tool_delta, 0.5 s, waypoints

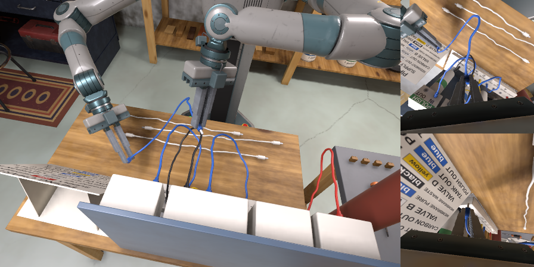R -198 677 390, 43 68 -59, 72 14 68, 13. L 26 501 408, -15 93 -34, 85 29 45, 13. Base. Camera 800, 5 80 59, 100 -6 0

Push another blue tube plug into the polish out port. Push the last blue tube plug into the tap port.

R449500578512462522487 L467356533531513545487 B500500500
